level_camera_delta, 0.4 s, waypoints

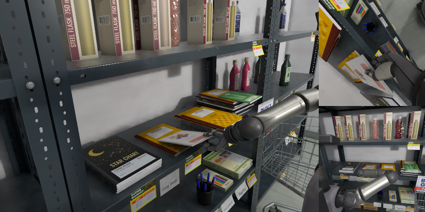R 161 402 784, -69 -2 72, -2 100 2, 3, tips 14 35 103, 17 51 105, 4 50 104, -10 49 102. Base. Camera 459, -2 32 95, 100 5 0

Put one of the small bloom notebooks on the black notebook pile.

R503450498513500513497t501518491i500490496m500495498r500497499 B500500500
